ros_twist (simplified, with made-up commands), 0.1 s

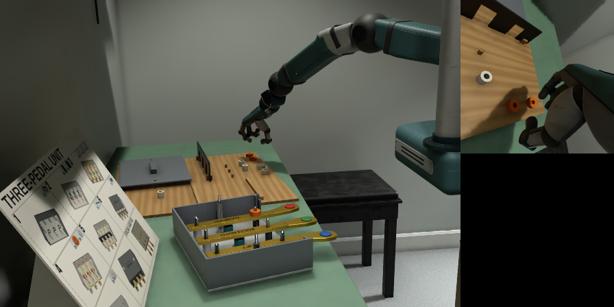R 701 432 842, 16 -14 -98, 65 76 0, 21, tips 17 22 107, 17 73 107, 6 43 74. Base. Camera -915 609 1261, 96 -5 -27, -7 -100 -4

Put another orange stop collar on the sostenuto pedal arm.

twist: {linear: {x: 0.005, y: 0.026, z: -0.079}, angular: {x: 0.00, y: 0.00, z: 0.00}}
gripper: {position: 0.022}
thumb: {thumb_x: 0.000, thumb_y: 0.000, thumb_z: 0.000}
index: {index_x: 0.000, index_y: 0.000, index_z: 0.000}
middle: {middle_x: 0.000, middle_y: 0.000, middle_z: 0.000}
cmd_vel: {linear: {x: 0.000, y: 0.000}, angular: {z: 0.00}}
